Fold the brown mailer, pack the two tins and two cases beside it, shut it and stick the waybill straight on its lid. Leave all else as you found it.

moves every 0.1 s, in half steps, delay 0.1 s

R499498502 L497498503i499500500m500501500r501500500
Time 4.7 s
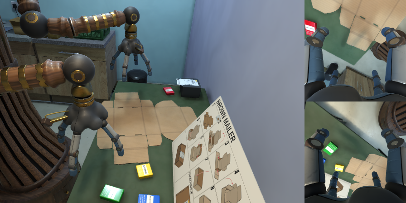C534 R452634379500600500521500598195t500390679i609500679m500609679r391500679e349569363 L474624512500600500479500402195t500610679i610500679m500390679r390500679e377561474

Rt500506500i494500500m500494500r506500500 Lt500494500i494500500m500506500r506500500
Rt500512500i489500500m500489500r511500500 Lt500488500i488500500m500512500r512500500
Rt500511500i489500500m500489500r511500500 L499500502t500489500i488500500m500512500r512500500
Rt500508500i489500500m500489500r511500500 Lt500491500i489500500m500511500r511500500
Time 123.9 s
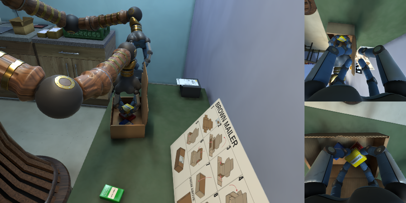C534 R475653460500600499563501578048t500468679i534500678m500536679r466500679e442575361 L488611501517574435555547569036t500528679i527500679m500472679r472500679e377583573

R497528497t500508497i490500496m500488495r511500495 L497498497
R498514499t500503499i496500499m500496499r504500499
Rt500499500i501500500m500501500r499500500
Rt500499500i501500500m500501500r499500500
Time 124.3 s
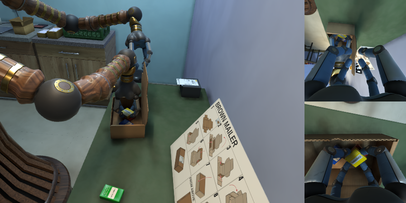C534 R475657460500600500563500578051t500467679i535500679m500537679r465500679e441577361 L488611501517574435555547569036t500528679i527500679m500472679r472500679e377583573

Rt500498500i502500500m500502500r498500500
Rt500498500i502500500m500502500r498500500
Rt500494500i505500500m500504500r495500500
Ri506500500r494500500
Ri506500501m500501500
Rm500499500r495500501
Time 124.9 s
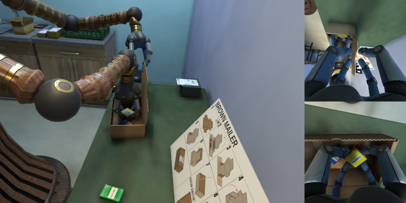C534 R475657460500600500563500578061t500460679i540500678m500541679r461500678e441577361 L488611501517574435555547569036t500528679i527500679m500472679r472500679e377583573

R497492497i500500501
R497454497i498500500
R498414496t500497500i501500500m500503500r497500501e516464493
R497402485t500494500i505500500m500506500r496500500e518456484
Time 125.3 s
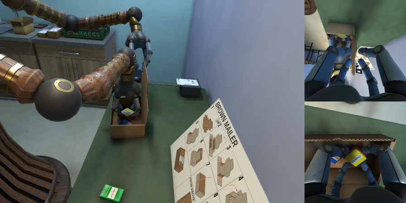C534 R474653460500600500563500578061t500460679i541500679m500540679r457500679e442576361 L488611501517574435555547569036t500528679i527500679m500472679r472500679e377583573

R496414471r497500500e512464473
R497450438e498482449
R497486407e483500423
R499500392e475506411
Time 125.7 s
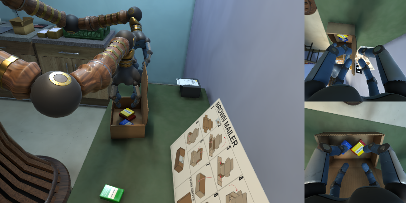C534 R474636453501600500563500578072t500454679i546500679m500546679r454500679e444569353 L488611501517574435555547568036t500528679i527500679m500472679r472500679e377583573

R499502392e471506413 Le507492501
R499500395e466504416
R496502395e463502420
R496502395e462498421
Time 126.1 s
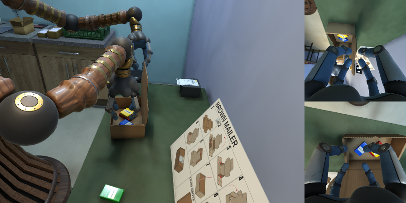C534 R474636430501600500563499578073t500454679i546500679m500546679r454500679e437570332 L488611501517574435555547569036t500528679i527500679m500472679r472500679e377582574

R499502395e459496424
R499502395e455496426
R499500395e452496429
R498500394e451494433
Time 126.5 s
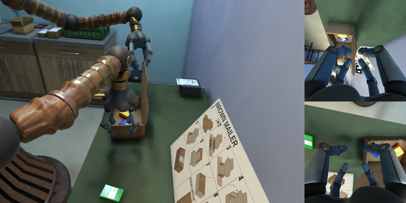C534 R474637407501600500563499578073t500454679i546500679m500546679r454500679e427570313 L488611501517574435555547569036t500528679i527500679m500472679r472500679e377582574

R496502395e449490436
R498502397e448490441
R498500397e447490445
R498502397e447490448
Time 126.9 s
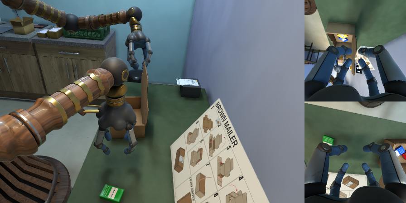C534 R474638381500600500563500578073t500454679i546500679m500546679r454500679e411567294 L488611501517574435555547569036t500528679i527500679m500472679r472500679e377582574

R498502397e449488452
R498500397e449484455
R497498404
R497500441
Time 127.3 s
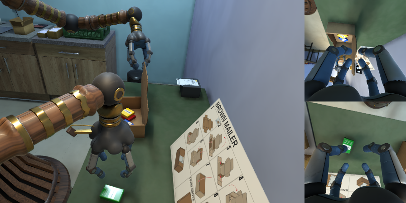C534 R474638360500600500563500578073t500454679i546500679m500546679r454500679e401565285 L488611501517574435555547569036t500528679i527500679m500472679r472500679e377582574

hold
hold
hold
hold
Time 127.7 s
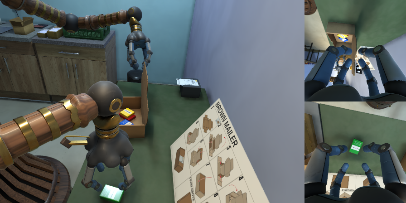C534 R474638353500600500563500578073t500454679i546500679m500546679r454500679e397564282 L488611501517574435555547569036t500528679i527500679m500472679r472500679e377582573

hold
R496496502
hold
R497498503
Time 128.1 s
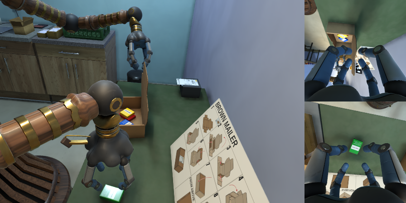C534 R474638353500600500563500578073t500454679i546500679m500546679r454500679e397564282 L488611501517574435555547569036t500528679i527500679m500472679r472500679e377582573

hold
hold
hold
R496514502500484500500t500499500i501500500m500501500r499500500
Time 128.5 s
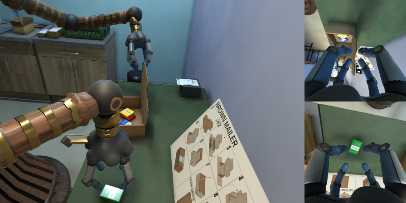C534 R474638353500600500563500578073t500454679i546500679m500546679r454500679e397564283 L488611501517574435555547569036t500528679i527500679m500472679r472500679e377582573

R494532501500468500500
R494538501500464500500m500501500
R494536501500464500500
R495540503500464500500
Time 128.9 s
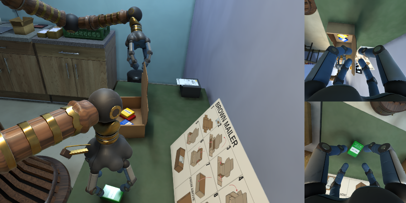C534 R473646353500600500541500591075t500453679i547500679m500547679r453500679e397565283 L488611501517574435555547569036t500528679i527500679m500472679r472500679e377582573

R495542503500470500500
R496542502501482498500
R497540500e502512507
R498540499500498500500
